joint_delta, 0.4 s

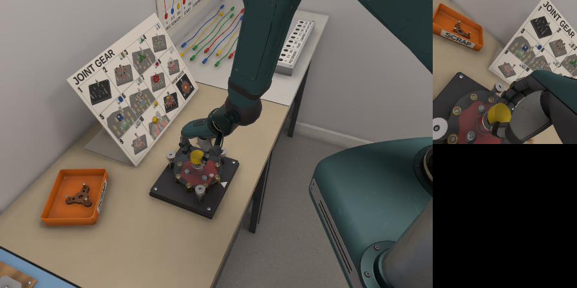R joints -45 50 121 -28 0, 393 360 108, 0 0 -100, 70 72 0, 27, tips 15 27 124, 24 69 125, 7 69 125. Torso joints 836. Base. Camera -173 402 733, 69 -11 -72, -15 -99 1

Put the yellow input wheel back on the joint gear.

R500516494490500485t504533486i497480493m499482492 B500500500
